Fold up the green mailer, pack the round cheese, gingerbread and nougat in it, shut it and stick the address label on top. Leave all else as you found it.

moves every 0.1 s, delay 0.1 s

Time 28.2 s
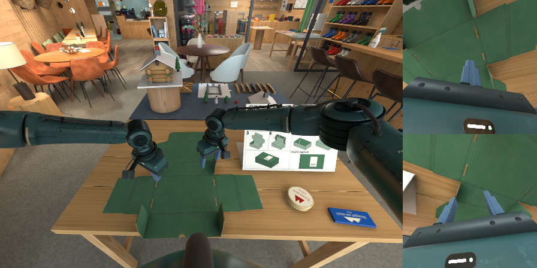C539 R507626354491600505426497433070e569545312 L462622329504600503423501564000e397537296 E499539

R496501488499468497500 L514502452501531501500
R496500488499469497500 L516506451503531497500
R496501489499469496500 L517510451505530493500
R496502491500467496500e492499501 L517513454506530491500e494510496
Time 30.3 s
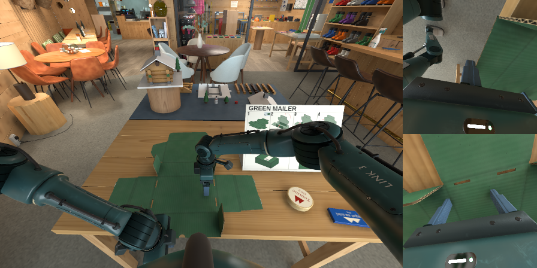C539 R504649345500600500502500400090e561558311 L476650291520597515495486599000e400561296 E499539

R499513500 L500502507e496505496
L500500507
R500514500 L499500506
L500496506
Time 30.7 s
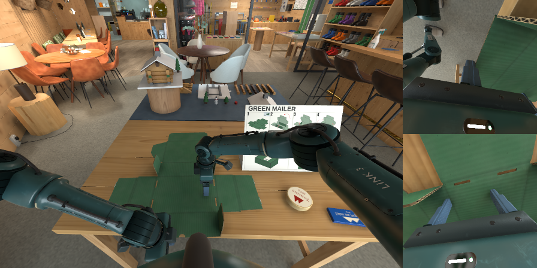C539 R504649346500600500502500400090e560559312 L476651294520597515495486599000e399562296 E499539

L499492506
L500488507500500499500
L500487507
L501491506
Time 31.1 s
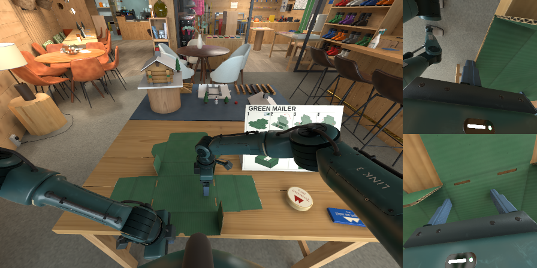C539 R504649346500600500502500400090e560559312 L476648295521597514496487599000e398559296 E499539

L501496505
hold
L501498505
L501496505
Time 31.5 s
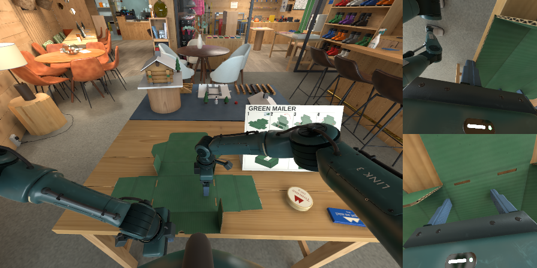C539 R504649346500600500502500400090e560559312 L476646295520597514496487599000e398559296 E499539

L501487509500500500500
L501478514
L501475518505499499500
L501477521510498499500
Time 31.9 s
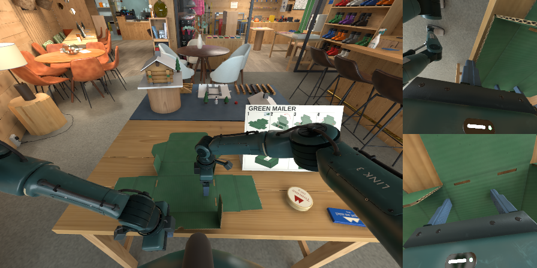C539 R504649346500600500501500400090e560559312 L476639298520597515495485599000e397554296 E499539

L501482523516497500500
L501485521519496500500
L501493505510497499500e501504500
L501502486498500499500
